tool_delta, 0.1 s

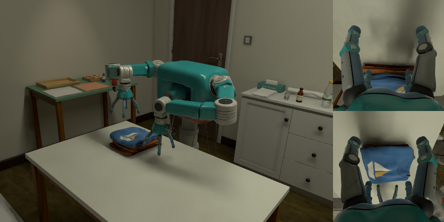R -209 482 1354, -1 100 -1, 100 1 6, 126, tips 0 -73 123, 73 0 123, 0 73 123, -73 0 123. L -20 592 1178, -6 100 5, 6 6 -100, 126, tips 0 72 124, 73 0 123, 0 -73 123, -72 0 123. Base. Camera 655, 1 33 94, 100 -3 0

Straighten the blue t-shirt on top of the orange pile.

R500500500i500500500m500500500r499500500 L501501515i500500500m500500500r500500500
